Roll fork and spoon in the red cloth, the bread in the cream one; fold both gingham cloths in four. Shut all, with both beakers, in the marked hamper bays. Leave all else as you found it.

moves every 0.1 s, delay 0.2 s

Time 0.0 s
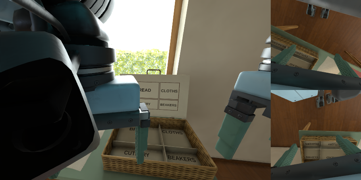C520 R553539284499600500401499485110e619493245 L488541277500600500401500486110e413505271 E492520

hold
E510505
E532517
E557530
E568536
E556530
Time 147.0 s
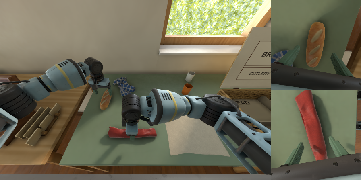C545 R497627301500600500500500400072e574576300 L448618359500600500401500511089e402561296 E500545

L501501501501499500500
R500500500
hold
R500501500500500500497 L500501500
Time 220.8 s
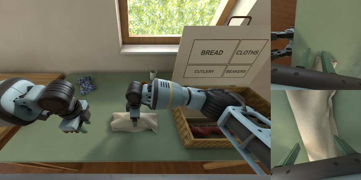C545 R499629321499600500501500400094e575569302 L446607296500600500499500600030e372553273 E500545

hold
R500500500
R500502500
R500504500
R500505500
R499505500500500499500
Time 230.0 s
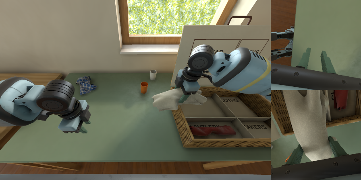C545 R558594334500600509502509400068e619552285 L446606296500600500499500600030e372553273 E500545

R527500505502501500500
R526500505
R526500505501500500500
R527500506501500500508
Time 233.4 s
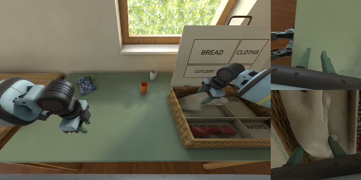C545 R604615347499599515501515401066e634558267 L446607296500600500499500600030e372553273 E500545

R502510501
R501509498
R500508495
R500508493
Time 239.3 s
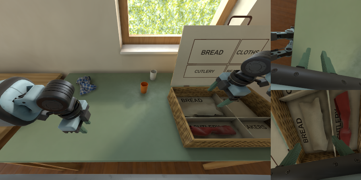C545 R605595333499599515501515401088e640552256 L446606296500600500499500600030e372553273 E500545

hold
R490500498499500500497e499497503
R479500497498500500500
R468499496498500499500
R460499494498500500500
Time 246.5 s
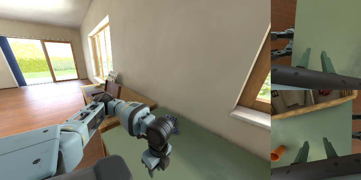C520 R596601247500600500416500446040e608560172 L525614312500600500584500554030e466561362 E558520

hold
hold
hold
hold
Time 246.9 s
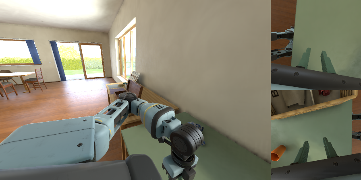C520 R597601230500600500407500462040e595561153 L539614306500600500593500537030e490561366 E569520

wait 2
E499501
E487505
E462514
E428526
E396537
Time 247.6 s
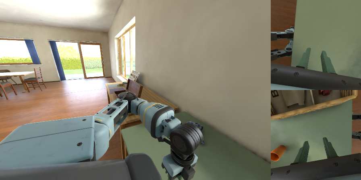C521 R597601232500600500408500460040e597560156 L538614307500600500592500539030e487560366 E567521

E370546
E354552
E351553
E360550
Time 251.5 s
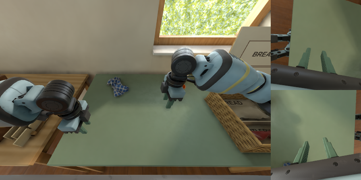C545 R538594322500600500501500400040e611553292 L446606296500600500499500600030e374553273 E500545

B501527500
B501524501
B501521501
B501517500
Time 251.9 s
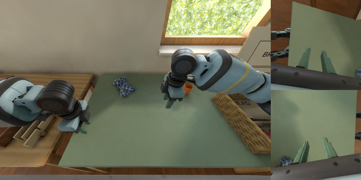C545 R538594322500600500501500400040e610553292 L446606296500600500499500600030e374553273 E500545

B501514500
B501511500
B500508500
hold
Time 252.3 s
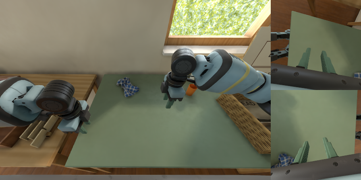C545 R538594322500600500501500400040e610553292 L446606296500600500499500600030e373553273 E500545

hold
hold
hold
hold
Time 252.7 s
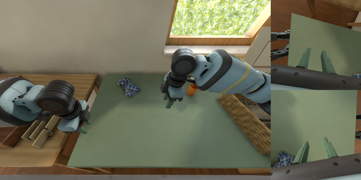C545 R538594322500600500501500400040e609553293 L446606296500600500499500600030e372553273 E500545

hold
hold
L501500501
L504501507500502500500
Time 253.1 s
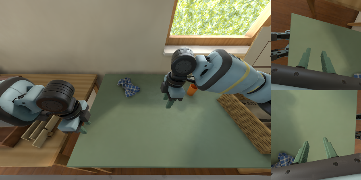C545 R538594322500600500501500400040e609553293 L446606296500600500499500600030e373553273 E500545

L509502515500504500500
L514502523500506500500
L517502529500507500500
L519503532500507500500
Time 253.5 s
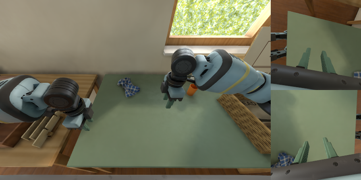C545 R538594322500600500501500400040e609553293 L449607300500600500503500600030e375554275 E500545

L519503532500507500500
L519503532501508500500
L519503531501508500500
L519503532501508500500e525498518
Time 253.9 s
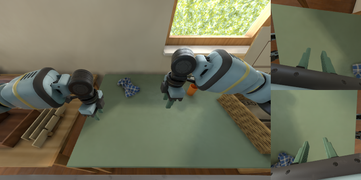C545 R538594322500600500501500400040e609553292 L457608314500600499514501599030e384555285 E500545

L519503532500507500500
L519502532500507500500
L518503531501508500500
L518503531501508500500
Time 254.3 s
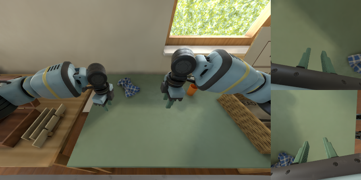C545 R538594322500600500501500400040e609553293 L465609328500600499525501597030e395555292 E500545

L519503531501507500500
L519502531501507500500
L518503532500508500500
L517506531500507500500
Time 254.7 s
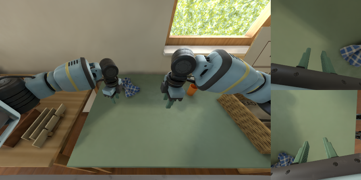C545 R538594322500600500501500400040e609553293 L473610341500600500536500593030e407556299 E500545

L515511530501504500500e532501508
L512517528501502500500
L510520528
L509523527
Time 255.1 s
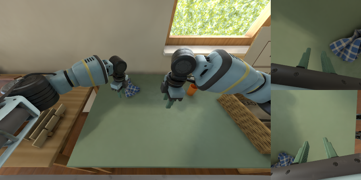C545 R538594322500600500501500400040e609553292 L480614355500600500544501590030e421556303 E500545

L508523527
L507519522
L505514516
L502508509
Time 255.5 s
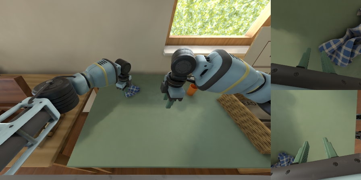C545 R538594322500600500501500400040e609553292 L484623366500600499544501590030e437560304 E500545

hold
hold
hold
L502502501
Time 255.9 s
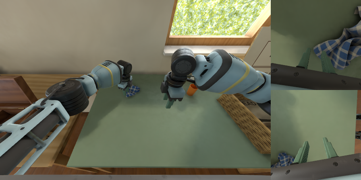C545 R538594322500600500501500400040e609553293 L485626369500600500544500590030e446562304 E500545

L504505502
L505509502
L505510503501500500500
L505509503
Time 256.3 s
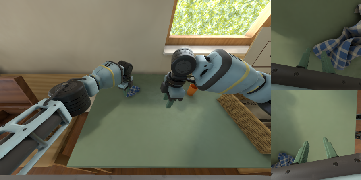C545 R538594322500600500501500400040e609553293 L486628370500600500544500590030e448562303 E500545

L503506502
L502503501
hold
hold
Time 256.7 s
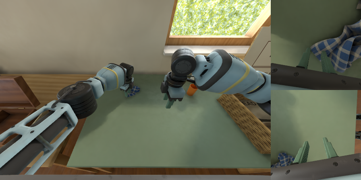C545 R538594322500600500501500400040e609553293 L488631371500600500544500590030e454564302 E500545

L499500500
hold
hold
hold
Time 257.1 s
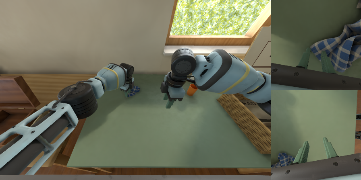C545 R538594322500600500501500400040e609553293 L488631371500600501544499590030e454564302 E500545

L500502500
L500504500
L500507500
L500508500
L500507500
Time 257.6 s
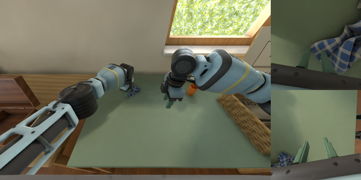C545 R538594322500600500501500400040e609553293 L488632371500600501544499590030e455565302 E500545

L500505500
L500503500
hold
hold
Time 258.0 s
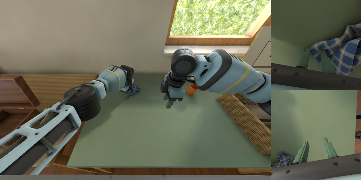C545 R538594322500600500501500400040e609553293 L488635371500600501544500590030e457566301 E500545

hold
L500501500
L500503500
L500504499
L500504499499500500493
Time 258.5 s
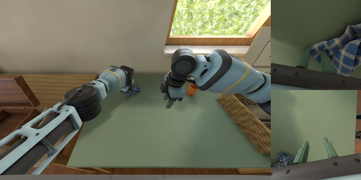C545 R538594322500600500501500400040e609553293 L488635371500600501544499590030e458566301 E500545

hold
hold
hold
hold
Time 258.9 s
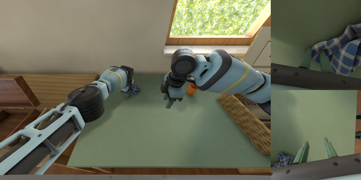C545 R538594322500600500501500400040e609553293 L488635371500600500544500590023e460566300 E500545

hold
hold
L500503499
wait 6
L499504499
hold
hold
hold
L500503499
hold
hold
hold
L499504499
hold
hold
hold
hold
L500503499
hold
hold
L499504499
hold
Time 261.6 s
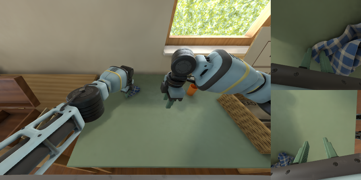C545 R538594322500600500501500400040e609553293 L488635371500600500544500590023e461566300 E500545

hold
hold
hold
L500503499
hold
hold
L499504499
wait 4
L500503499
hold
hold
L499504499
hold
hold
hold
L500503499500500501493
hold
L499504499
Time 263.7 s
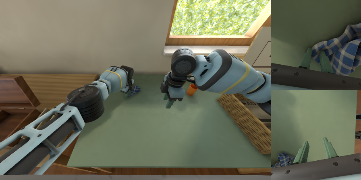C545 R538594322500600500501500400040e609553293 L488635371500600500544500590023e461566300 E500545

L499504499499500500497
hold
hold
L499503499500500500496
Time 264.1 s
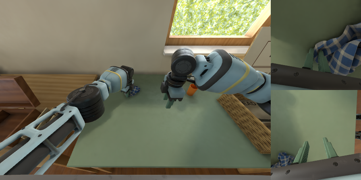C545 R538594322500600500501500400040e609553293 L488635371500600500544500590013e461566300 E500545

hold
hold
L499504499
hold
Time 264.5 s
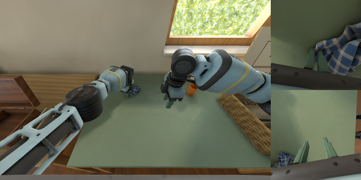C545 R538594322500600500501500400040e609553293 L488635371500600501544499590009e459566301 E500545

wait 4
L499503499
hold
L499504499
hold
hold
hold
L499503499
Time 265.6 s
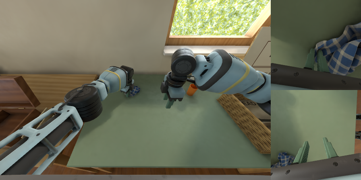C545 R538594322500600500501500400040e609553293 L488635371500600501544499590009e459566301 E500545

hold
L499504499
hold
hold
hold
L499503499
hold
L499504499
hold
hold
hold
L499503499
hold
hold
L499504499
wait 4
L499503499
hold
hold
L499504499
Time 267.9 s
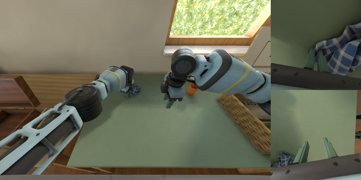C545 R538594322500600500501500400040e609553293 L488635371500600501544499590009e458566301 E500545

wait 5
L499503499
hold
hold
L499504499
hold
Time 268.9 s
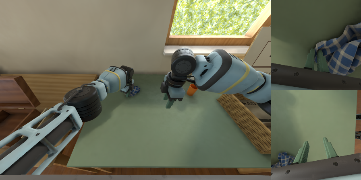C545 R538594322500600500501500400040e609553293 L488635371500600501544499590009e458566301 E500545

hold
L499503499499500501495
L499504499499500501495
hold
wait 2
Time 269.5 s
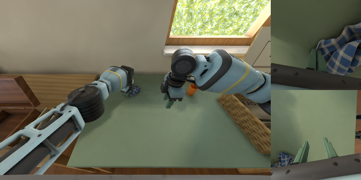C545 R538594322500600500501500400040e609553293 L488635371500600500544500590002e461566300 E500545

L500503499
hold
hold
hold
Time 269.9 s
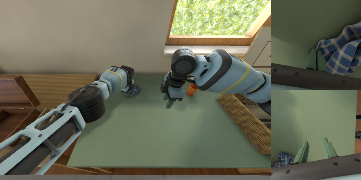C545 R538594322500600500501500400040e609553293 L488635371500600500544500590002e461566300 E500545

L499504500
hold
hold
L499503499
hold
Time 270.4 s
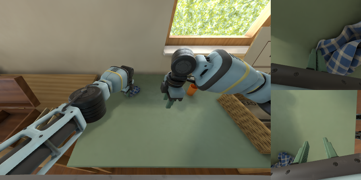C545 R538594322500600500501500400040e609553293 L488635371500600500544500590002e462566300 E500545

hold
hold
hold
L500504499
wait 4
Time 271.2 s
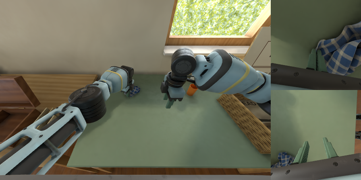C545 R538594322500600500501500400040e609553293 L488635371500600500544500590002e463566300 E500545

L499503499
hold
hold
hold
hold
L500504499
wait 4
L499503499
hold
hold
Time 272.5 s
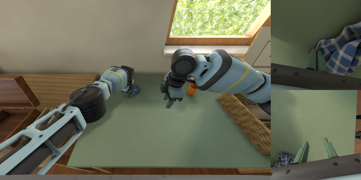C545 R538594322500600500501500400040e609553293 L488635371500600500544500590002e462566300 E500545

hold
hold
L500504499
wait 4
L499503499
hold
hold
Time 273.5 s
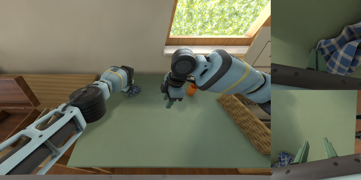C545 R538594322500600500501500400040e609553293 L488635371500600500544500590002e462566300 E500545

hold
hold
L500504499
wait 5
L499503499
hold
hold
L498499497
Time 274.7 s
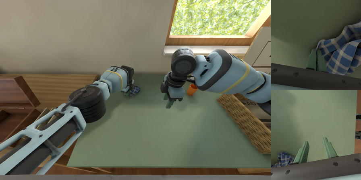C545 R538594322500600500501500400040e609553293 L488635371500600500544500590002e462566300 E500545

L497495494
L494487491
L494480488500500499500
L492479486
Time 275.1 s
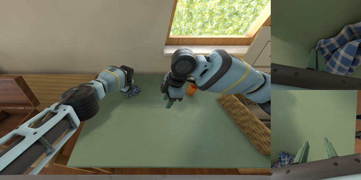C545 R538594322500600500501500400040e609553292 L487634370499600500544500590002e453566302 E500545

L491481484
L491486481499502500500
L490492478499503500500
L489496475
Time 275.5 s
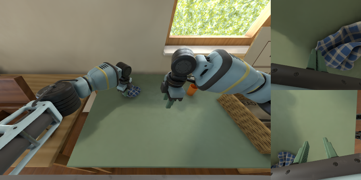C545 R538594322500600500501500400040e609553293 L485627365500600501544500590002e436564304 E500545

L488497474499502500500e468498495
L488497474499503500500
L488496475500503500500
L489496475500503499500
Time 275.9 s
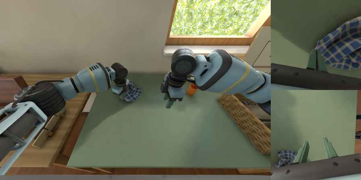C545 R538594322500600500501500400040e609553292 L479623353500600500547500588002e422563302 E500545

L489496475
L488497475499502500500
L488497476499503500500
L489496476499503500500
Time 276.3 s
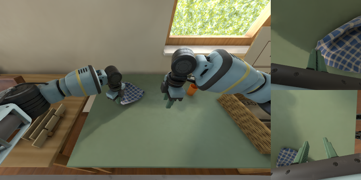C545 R538594322500600500501500400040e609553292 L474621343500600501551499586002e410563299 E500545

L489496475499503500500
L488496475e481495491
L488496475500502500500
L489496475500503500500
